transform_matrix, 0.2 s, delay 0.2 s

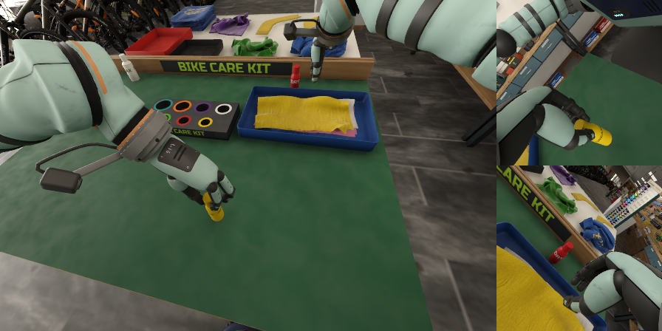R 762 -19 107, 0 0 -100, 100 0 0, 18, tips 13 24 104, 18 55 105, 3 55 105. L 388 132 97, 0 0 -100, 3 100 0, 11, tips 13 -26 104, 19 -48 106, 3 -51 105. Base. Camera 272 22 359, 58 20 -79, 21 -97 -8
right matrix: 0.003 1.000 -0.002 0.762 1.000 -0.003 0.003 -0.019 0.003 -0.002 -1.000 0.107; gripper: 0.018; thumb: 0.013 0.024 0.104; index: 0.018 0.055 0.105; middle: 0.003 0.055 0.105
left matrix: -0.999 0.035 0.002 0.388 0.035 0.999 -0.001 0.132 -0.002 -0.001 -1.000 0.097; gripper: 0.011; thumb: 0.013 -0.026 0.104; index: 0.019 -0.048 0.106; middle: 0.003 -0.051 0.105
base: 0.000 0.000 0.000

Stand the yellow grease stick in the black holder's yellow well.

right matrix: 0.003 1.000 -0.002 0.762 1.000 -0.003 0.004 -0.019 0.004 -0.002 -1.000 0.106
left matrix: -1.000 -0.020 -0.002 0.427 -0.020 1.000 0.003 0.150 0.002 0.003 -1.000 0.125; gripper: 0.000; thumb: 0.015 -0.041 0.099; index: 0.017 -0.037 0.102; middle: 0.003 -0.046 0.103
